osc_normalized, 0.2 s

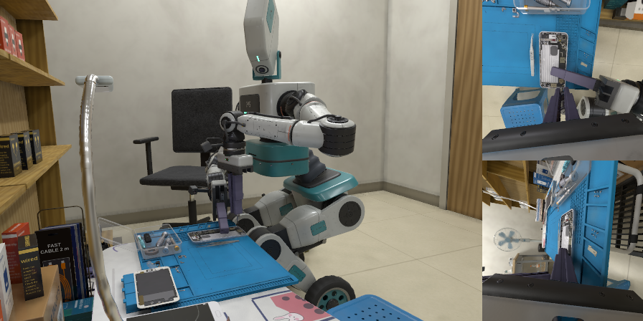R 356 325 18, 18 92 -35, -7 -34 -94, 0. L 310 304 65, 0 0 -100, 21 -98 0, 9. Camera 631 1286 373, -32 -93 -16, -94 33 -3

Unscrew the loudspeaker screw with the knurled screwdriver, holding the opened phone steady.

[0.000, 0.000, 0.000, 0.000, 0.000, 0.000, 1.00, 0.004, 0.004, 0.000, 0.000, 0.000, 0.000, 0.99]
